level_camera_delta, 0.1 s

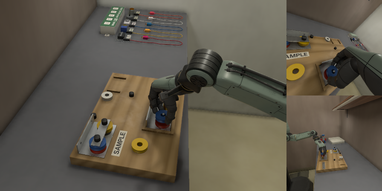R 79 551 608, 1 100 -1, -45 1 89, 40, tips 20 25 148, 30 84 150, 8 85 150, -14 51 67. Base. Camera 633, 2 62 78, 100 -3 0

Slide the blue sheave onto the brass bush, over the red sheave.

R500506500500500500486t500503500i500498499m500498500r500500500 B500500500
